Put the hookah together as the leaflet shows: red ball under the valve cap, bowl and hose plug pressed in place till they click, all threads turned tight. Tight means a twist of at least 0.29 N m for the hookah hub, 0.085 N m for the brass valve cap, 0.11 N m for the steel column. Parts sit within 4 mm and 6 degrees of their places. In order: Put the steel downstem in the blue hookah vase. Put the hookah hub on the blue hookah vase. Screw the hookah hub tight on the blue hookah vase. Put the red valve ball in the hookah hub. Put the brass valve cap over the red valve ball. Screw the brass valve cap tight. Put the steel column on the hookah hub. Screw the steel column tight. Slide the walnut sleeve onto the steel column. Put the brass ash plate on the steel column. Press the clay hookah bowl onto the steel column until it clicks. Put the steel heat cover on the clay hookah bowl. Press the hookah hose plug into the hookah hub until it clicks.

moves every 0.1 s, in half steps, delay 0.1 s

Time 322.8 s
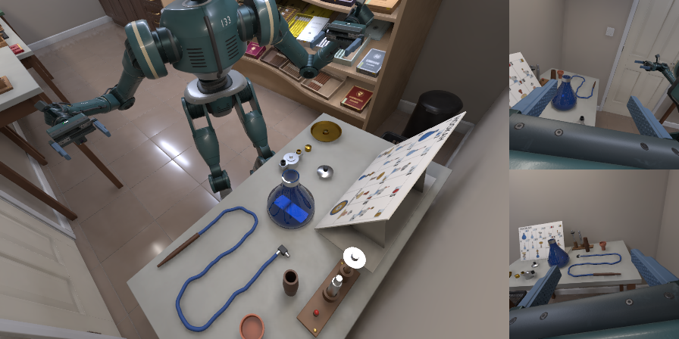C551 R367608373577507437438492422110e338636474 L546592440434507425425501566110e546645514

hold
B500499502
B502496507
B504491515
B505487522
B507482529
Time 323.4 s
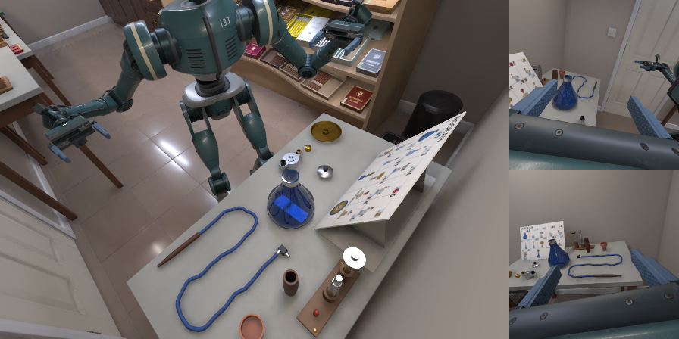C551 R369608367580507440441492420110e336636467 L545592442437507422422501563110e542645516

B509479535
B511475542
B512472547
B513470552
B514468556
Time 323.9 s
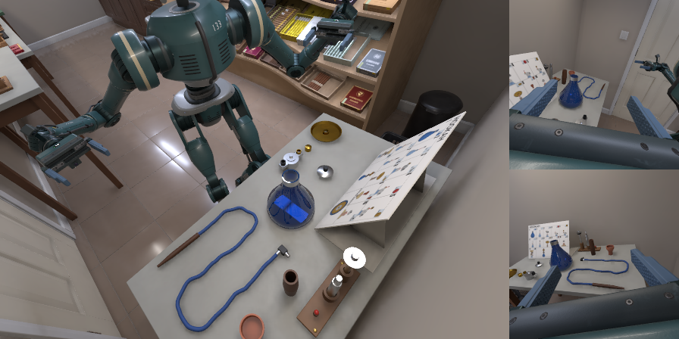C551 R380608346589507454454492411110e331636439 L541592448451507413413501549110e526645521

B515466559
B516464561
B516463562
B517463563
B517463563
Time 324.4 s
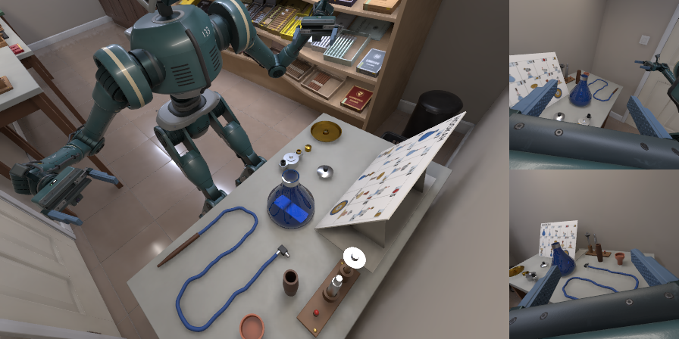C551 R400608319597507476476492403110e332636399 L534592456472507404404501528110e503645523

B516464562
B516465561
B515467558
B514469554
B512471549
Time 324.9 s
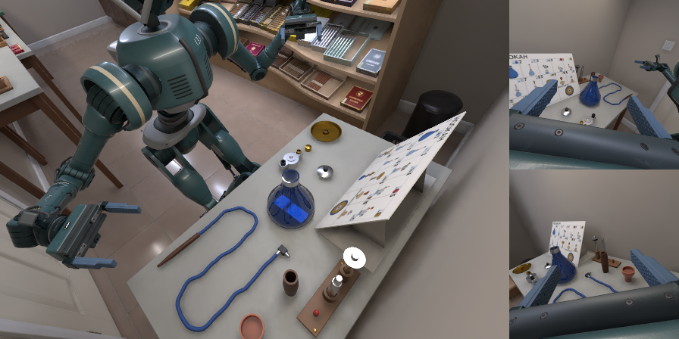C551 R426608299600507498498493400110e342636361 L526592462494507400400501506110e481645521

B511474544
B510477538
B508481532
B506485526
B504489518
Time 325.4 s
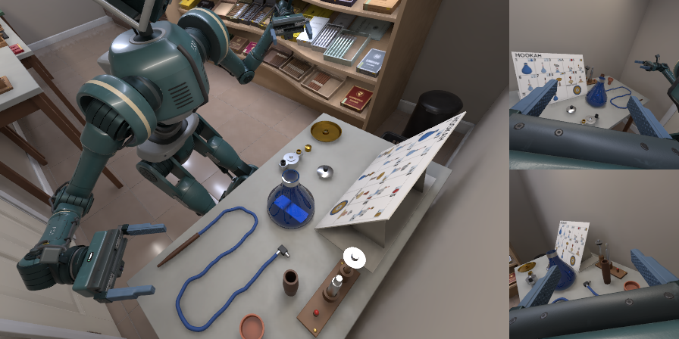C551 R444608289599507511512493401110e352636340 L521592464508507401400501492110e468645516

B503493511
hold
hold
hold
hold
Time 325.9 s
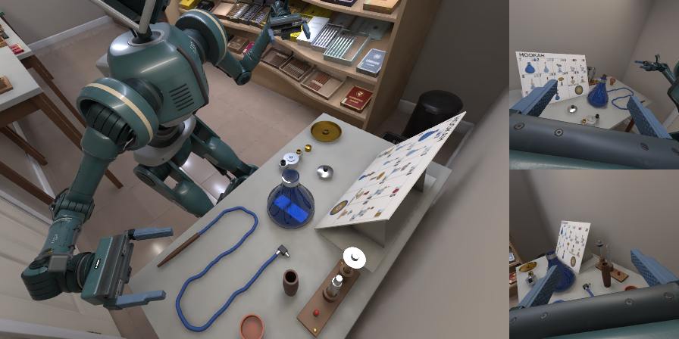C551 R447608288599507513514492401110e353636337 L520592465510507401400501490110e466645516

hold
R506504502500502502460
R534520508499508510460
R567540516499516518460
R587554521501520524460
R591558521503522526460
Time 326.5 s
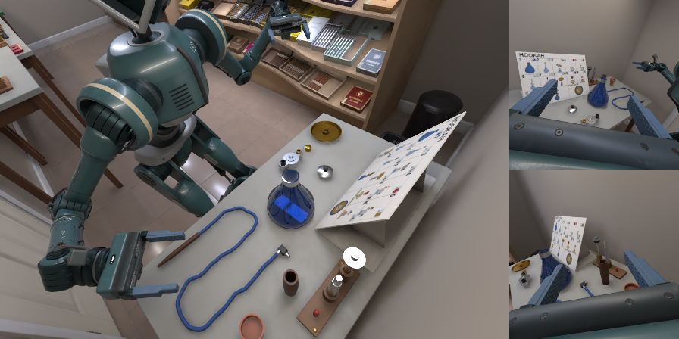C551 R457614290599516505506493400082e351633334 L520592465510507401400501490110e466645515

R587552521503522524460
R583544521501520522500
R585538521503518522500e556494427
R591534519505520522500e592524431
R587524515505522522500e600510425
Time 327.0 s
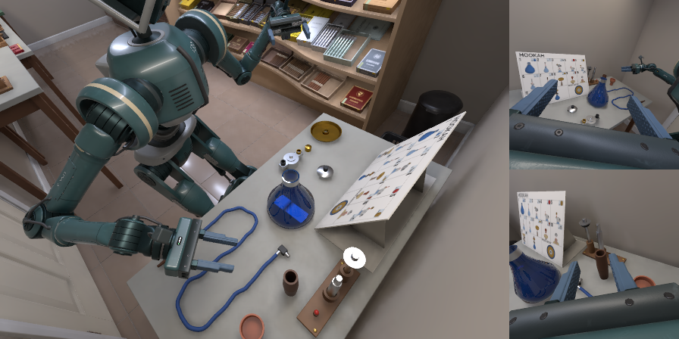C551 R480627296592538488489496401038e362627315 L520592465510507401400501490110e466645515

R578514510505520520500e593476419
R568510508505518518500e588454421
R562506505505518516500e588452433
R556502501505518516500e591474455
R552498501505516514500e595508481
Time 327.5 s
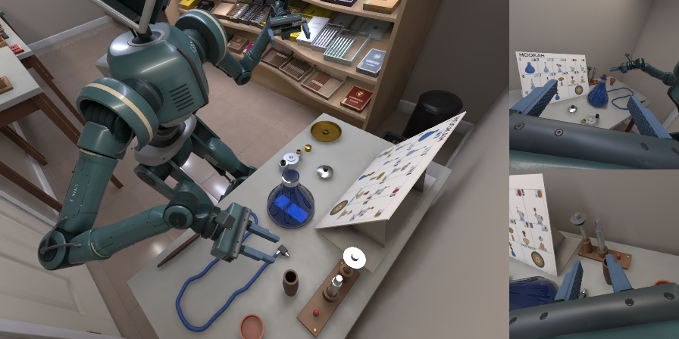C551 R500631298581553475472497404038e386620298 L520592465510507401400501490110e466645515

R554496503507514514500
R568492506509516517500
R584484507509520521500
R594478507511524523500
R596474507513524521500
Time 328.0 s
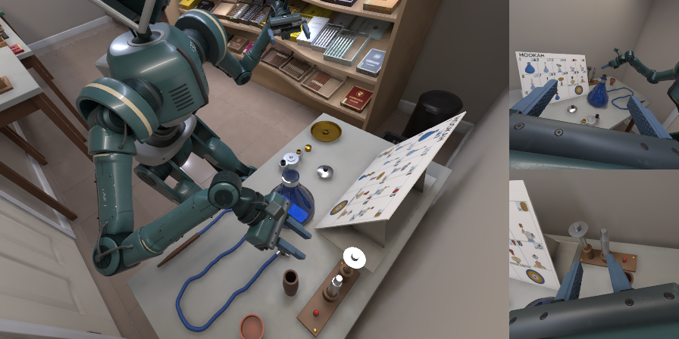C551 R518629299566568467457498410038e422626301 L520592465510507401400501490110e466645515

R580476508511520517500e621458525
R554482507507514512500e574452508
R530488500504508506500e538464500
R512496499
hold
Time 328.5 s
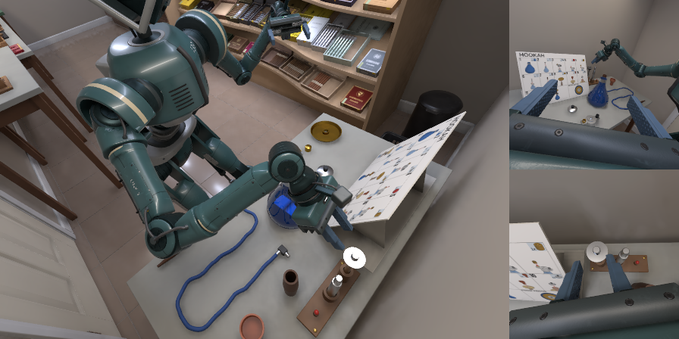C551 R534624301552578465445499417038e441617305 L520592465510507401400501490110e466645515

hold
hold
R505514488502502500500
R511530479502504498500
R517538479
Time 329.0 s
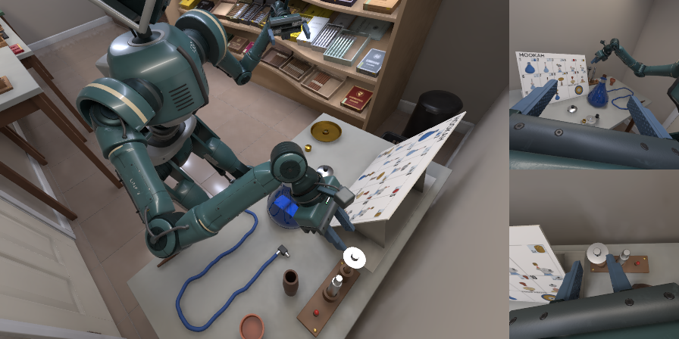C551 R535626299552578465444500417038e441618305 L520592465510507401400501490110e466645515

R521536483
R523532485
R521530487
R515522491
R508512494
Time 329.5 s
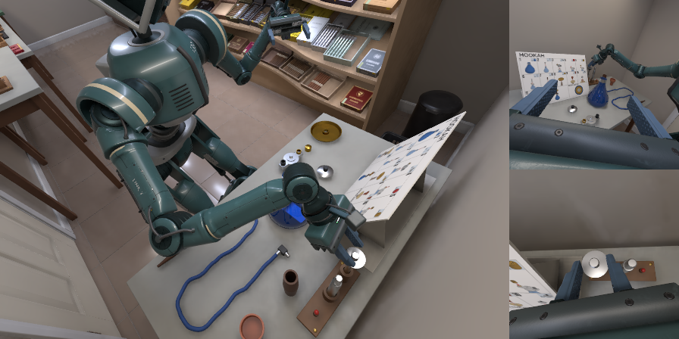C551 R540636295552578465443500418038e442620307 L520592465510507401400501490110e466645515

R504504496
R500502498
hold
hold
R500500500500500502462
hold
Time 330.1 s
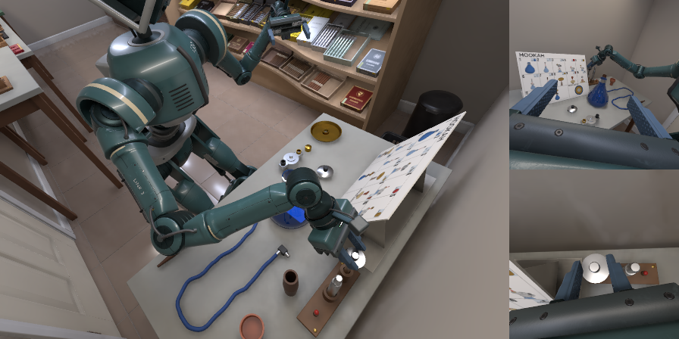C551 R541636294552578465443500418038e442620307 L520592465510507401400501490110e466645515

R500500500500500500500
hold
hold
hold
hold
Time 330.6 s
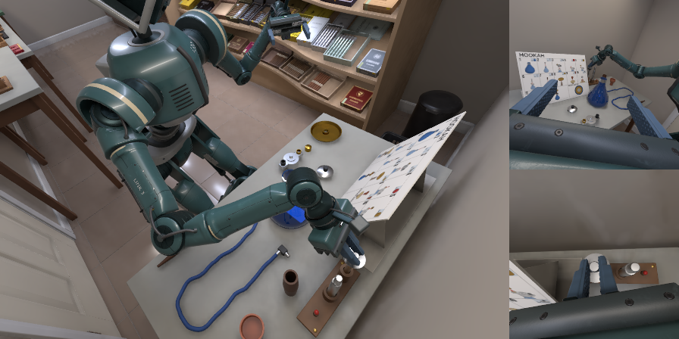C551 R541636294552578465443500418015e442620307 L520592465510507401400501490110e466645515

hold
R500492500
R500480500
R500460500
R502444500
R500436500
R500432502
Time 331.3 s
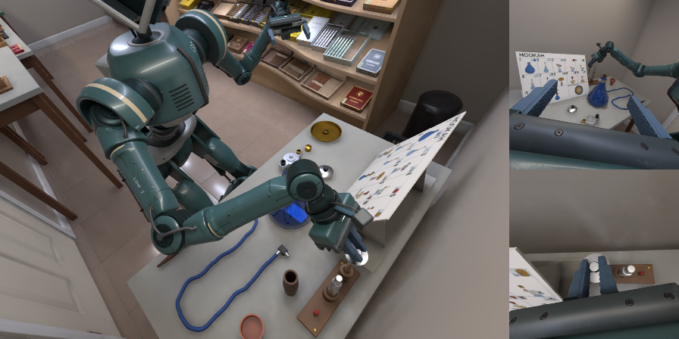C551 R541627294552578465443500418015e445615306 L520592465510507401400501490110e466645515

R496430506500496500500
R489432513500492500500
R475434525500484500500
R464436538500474500500
R453438550500464500500
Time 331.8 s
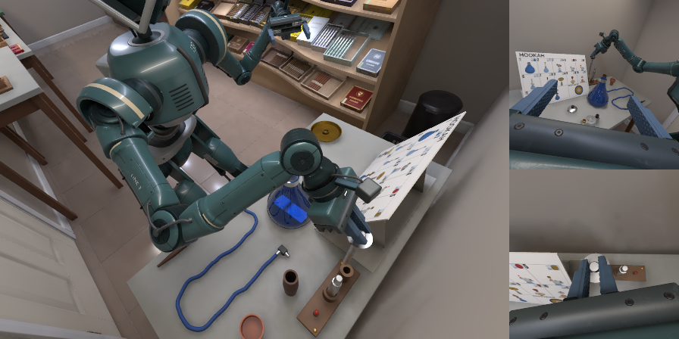C551 R537609299555578470451500413015e445608303 L520592465510507401400501490110e466645515

R447442559500460500500
R442444565502458500500e481494487
R442448569502456500500e481486485
R444456571500456500500e471474476
R446460573500454500500e465466472
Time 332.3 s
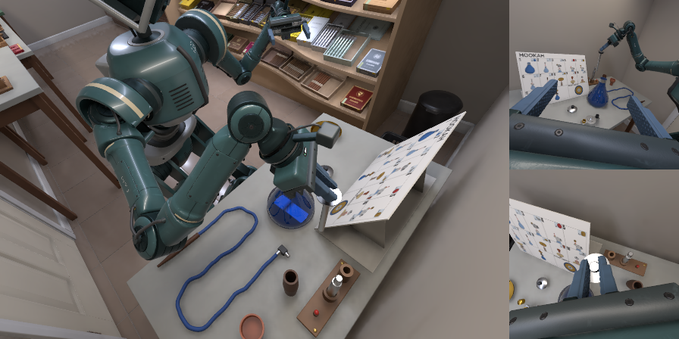C551 R522594315562578492487500401015e439604298 L520592465510507401400501490110e466645515

R448468575502456500500e475472481
R452476571502460500500e485478489
R465484554500468500500e485478489
R478488533500480500500e488482491
R491494516502490500500
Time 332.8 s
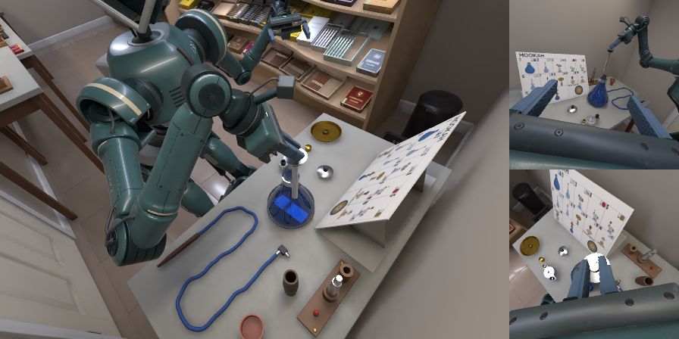C551 R510587332562578513522499402015e433598294 L520593465510507401400501490110e466645516

hold
hold
R501502512
R502504528
R503506550500500502500
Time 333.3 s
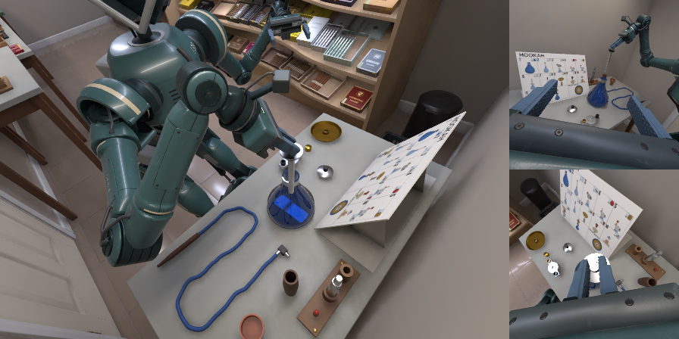C551 R509587335561577515524500403015e435598295 L520592465510507401400501490110e466645516

R504508564
R504508564
R503510552
R502514532
R501520514
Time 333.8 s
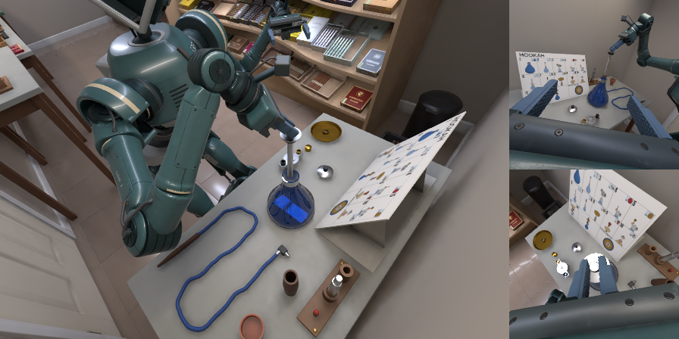C551 R510589350561578515524500403015e443598299 L520592465510507401400501490110e466645516

R500534504
R500546500
R500558500
R498568500500498500500
R498574500
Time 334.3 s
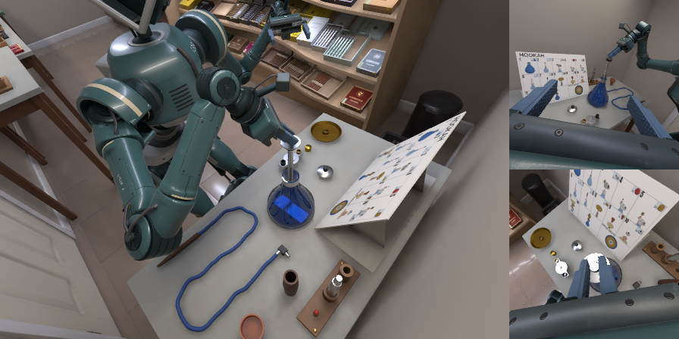C551 R511601351561578516524500403015e437606298 L520592465510507401400501490110e466645516

R498574500
R498574500
R498572500
R498566500
R500556500
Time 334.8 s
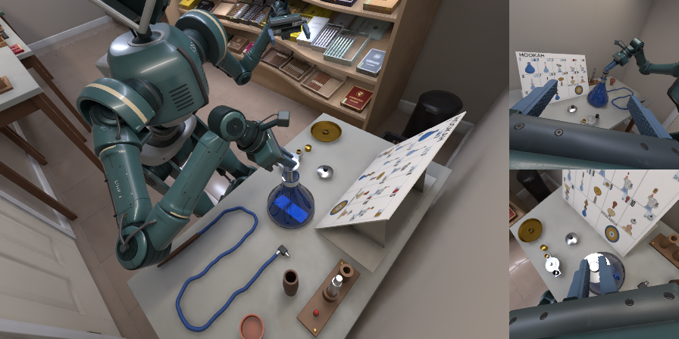C551 R510621350560578516525500403015e428615297 L520592465510507401400501490110e466645516

R500540500
R498528500
R500516500
R498510500
hold
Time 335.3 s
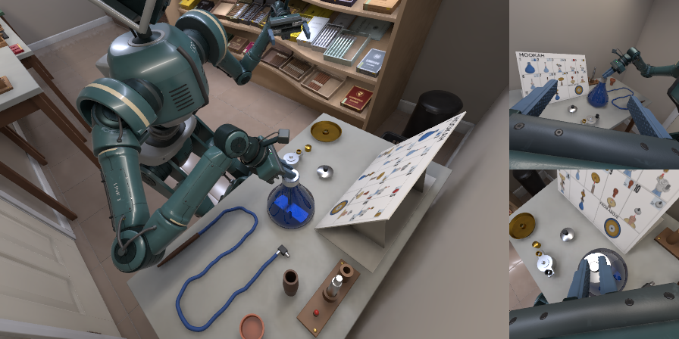C551 R511629350561578516525500403015e425617297 L520592465510507401400501490110e466645516

hold
R498506500500500502523
hold
hold
hold
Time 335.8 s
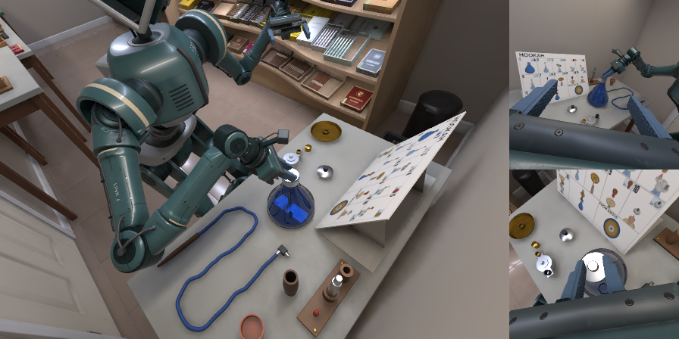C551 R511629350561578515524500403036e425617297 L520592465510507401400501490110e466645515

hold
hold
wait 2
R496498502 L510514462525492485469
R492488500 L520528425552486473500
R484468495 L521534407566486468500
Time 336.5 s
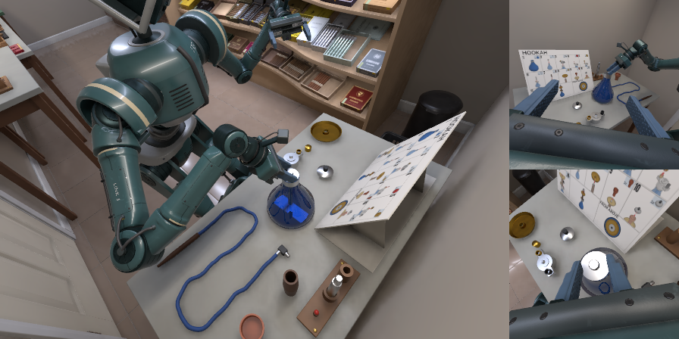C551 R510629350561578515525500403038e425617297 L522596457516524404402513487097e469642519

R478454495 L521536409568488470500
R478454495 L516538421561494477500e567400548
R480458493500500498500 L510540434553498485500e573412520
R482464493502498496538 L505544442547498489500e581440480
R484472493503494490500 L503552442546500493500e589468451
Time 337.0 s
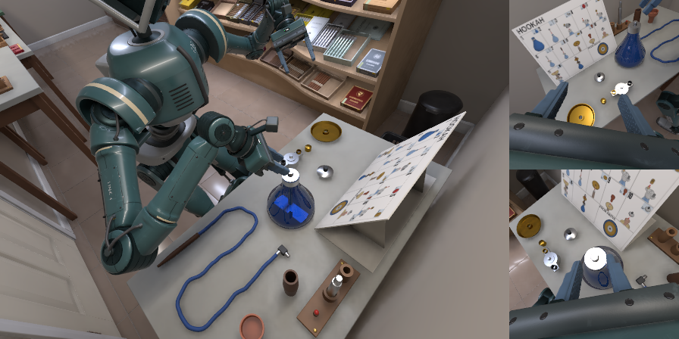C551 R504617349562577516525500403040e423612294 L525607436528566430407536497079e487620526

R486480491505490484500 L499560442546502497500e588482427
R491498489509484474500 L493572442548506501500e579494414
R495514488514478467500 L487584441548508505500e567496410
R497530488518474461500 L483592443544508506500e552488425
R497540488520472457500 L479596447538510508500e542482436
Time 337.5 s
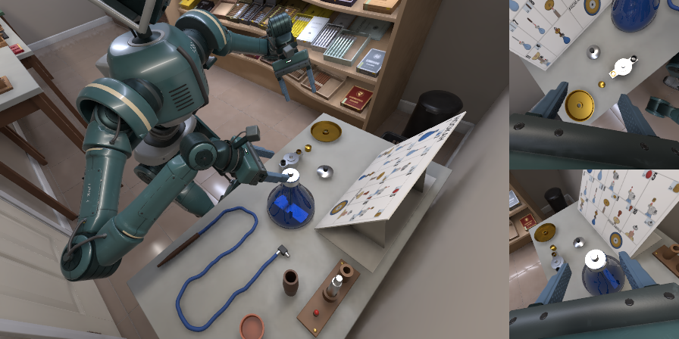C551 R502618346574557534541501409076e399610291 L523627420524590463407532518079e507617505

R497540490520476459500 L478586457531510512500e529494442
R499536490518480465500e449508513 L482572465525508511500e521502445
R498534492516484471500e468558528 L484562467521506511500e519494453
R496538492518484473500e475608553 L484564465521506511500e517498449
R493546490522480471500e481642583 L480576459525510515500e516500435
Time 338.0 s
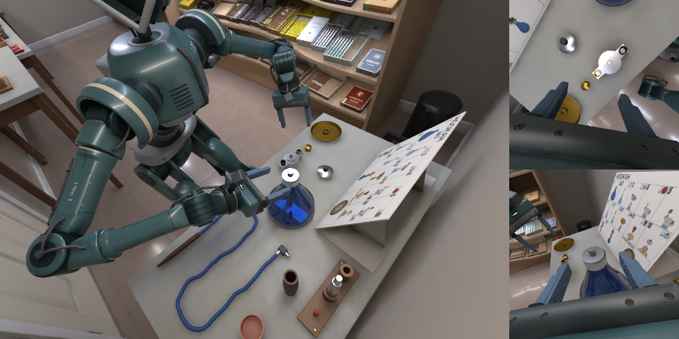C551 R501629343578525557558501419076e384619298 L518647410513598485407517532079e514616490

R491550489524478469500e495636596 L478582457525510519500e512504429
R490538493519482475500 L482564465519508517500e505508442
R494522498513488483500 L487540477511506511500
L495518490
R500502502 L498506498
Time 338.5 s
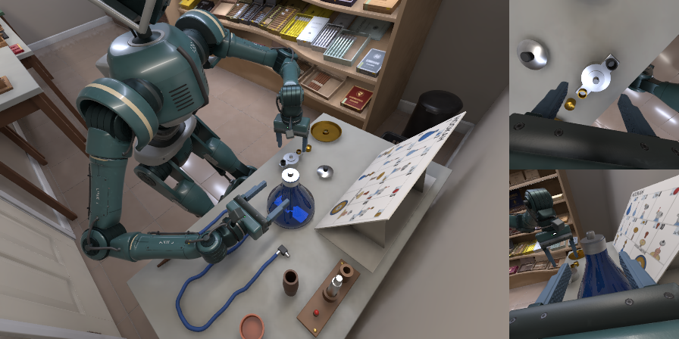C551 R499637341573501569569501427076e385640314 L514661402500600500408500539079e515617477

R500500502
hold
R504500502500500500500 L500504498500500502500
R519500515500500498500 L498522496500504502500
R533502526500500496500 L496540494500508502500
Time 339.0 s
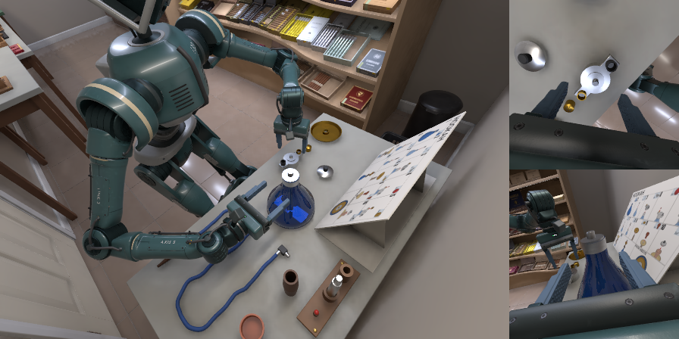C551 R501637342573501569569500427076e386641314 L514664402500600500408500540079e515618477

R538504530 L496548496500506502500
R536508532 L498548500
R534508532 L498546500
R530506530 L500542500500500500500
R523506521 L500532500
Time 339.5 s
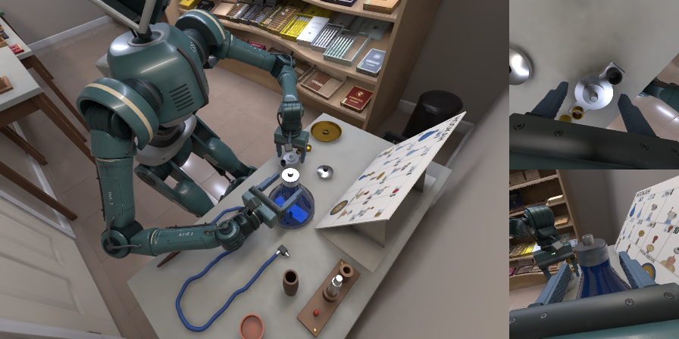C551 R510639351573500569569499427076e396645316 L513676402499600500409499542079e512623477

R513504513 L500520500
R506502504
hold
hold
R500500500500500500460 L500500500500500500460
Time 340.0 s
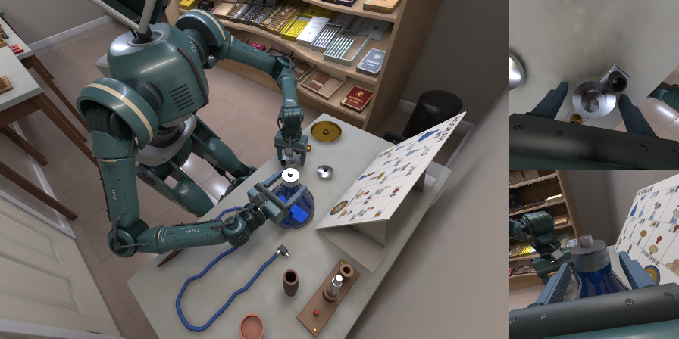C551 R512639352573500569569499427076e397646317 L513679402499600500410499543079e512624477

R500500500500500500460 L500500500500500500460
R500500500500500500460 L500500500500500500460
R500500500500500500460 L500500500500500500460
R500500500500500500460 L500500500500500500460
R500500500500500500460 L500500500500500500490
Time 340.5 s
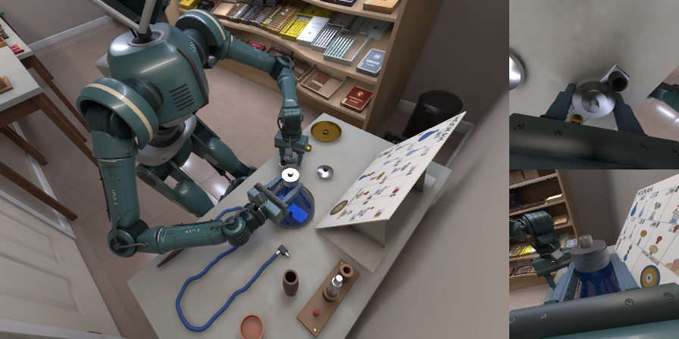C551 R512639352573500569569499427046e397646317 L513679402499600500410499543057e512624477

R500502500500500500490 L500500500500500500490
R500502502500500500490 L500500500500500500490
R500502502500500500490
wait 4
L500488500
L500474500
L502454494
L503436486500498500500
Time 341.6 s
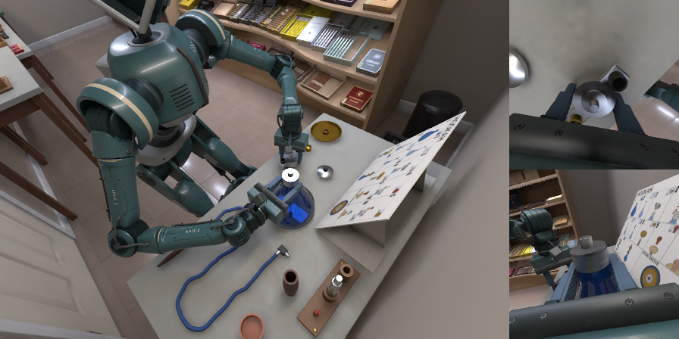C551 R512639352573499569569500427046e397646317 L513674401499600500410499543057e513622477

L504424470500496500500
L507418454500494500500
L509418442500492500500e521444437
L509418436500492500500e522428433
L508418432500492500500e518418435
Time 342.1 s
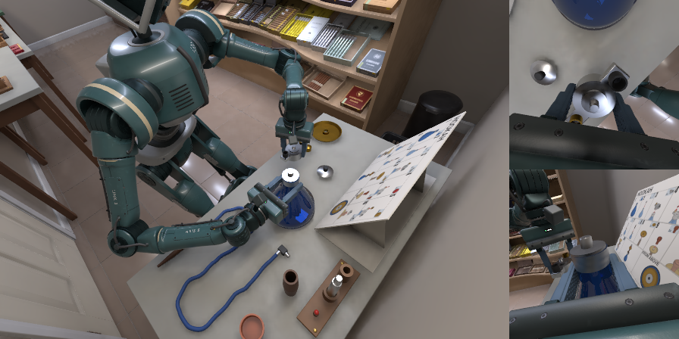C551 R512639352573499569569500427046e397646317 L515652389499600501407499537057e518609463

L506418432500490500500e510416432
L502422430498490500500e500428432
L496428428498490500500e490436427
L488438427500490500500e482438427
L482442427500490500500e474448426
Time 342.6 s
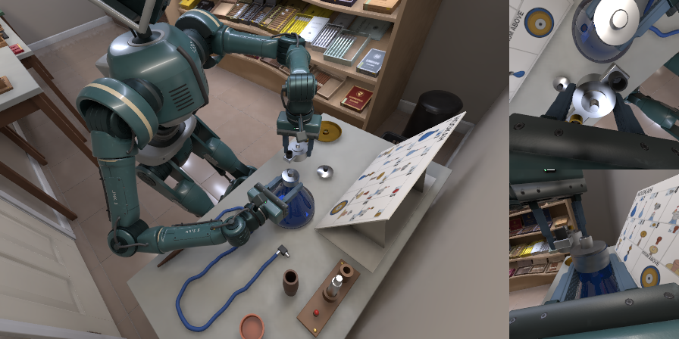C551 R512639352573499569569500427046e397646317 L515633370499600501404499528057e517590444

L476448425498490500500e468460426
L474456430498490500500
L481470449500492500500
L488480467
L495490486498498500500
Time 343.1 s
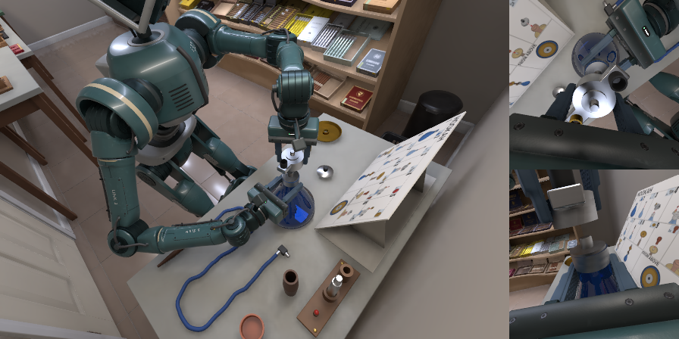C551 R512639352573499568568500427046e397646317 L510623354499600501402499521057e509582428

hold
hold
hold
L498504494502500498500
L499510490
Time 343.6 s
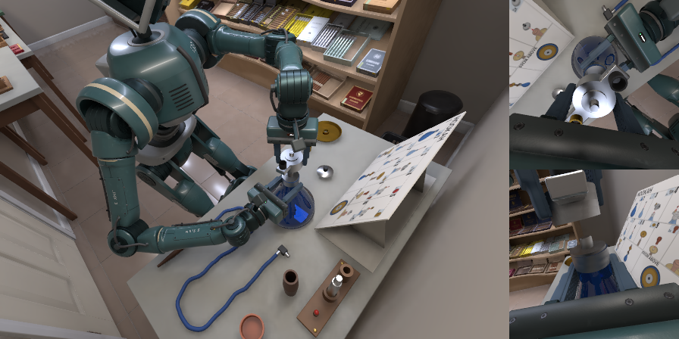C551 R512639352573499568568500427046e397646317 L510623353499600500402499520057e508581427

L497516488
L497520490
L498522494500502498500
L500522498
L500522498500500500500
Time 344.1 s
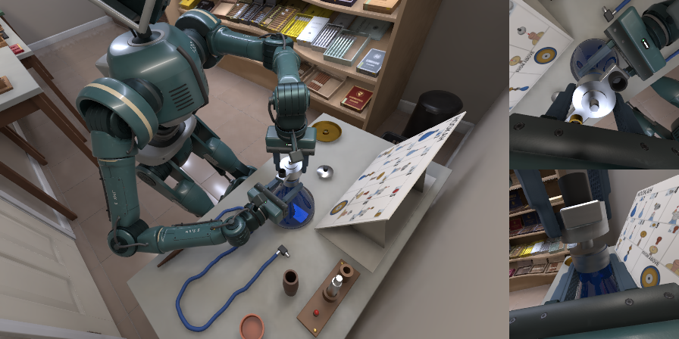C551 R512639352573499568568500427046e397646317 L509628351501600501402500521057e507584425

L500520500
L500518500
L500516500
L500512500
L500506500
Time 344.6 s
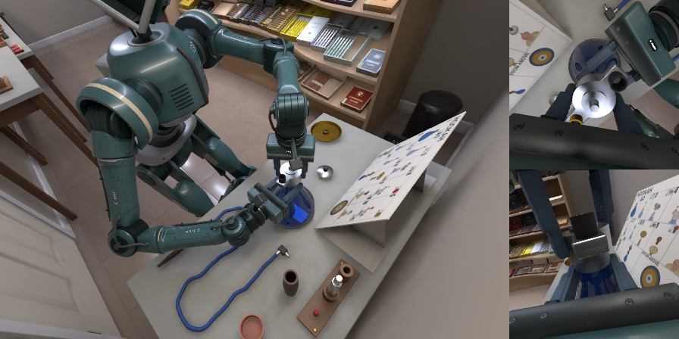C551 R512639352573499568568499427046e397646317 L509633351500600501402500521057e507586425

L502502500
hold
hold
L502502500500516500500
L502502500500536500500
L502502500500564500500
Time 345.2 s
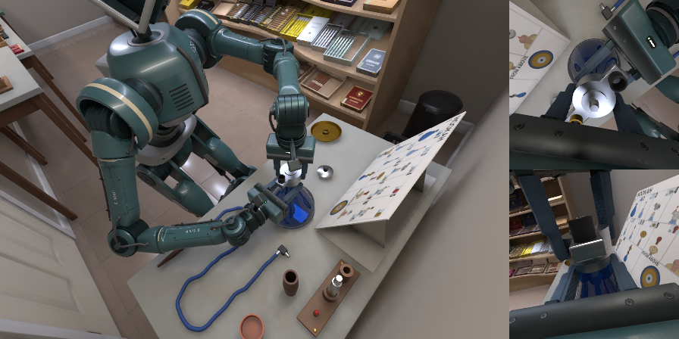C551 R512639352573499568568500427046e397646317 L509633351500600501406500533057e507586425

L502502500500588500500
L502502500500604500500
L500502500500610500500
L500502500500612500500
L500502500500612500500
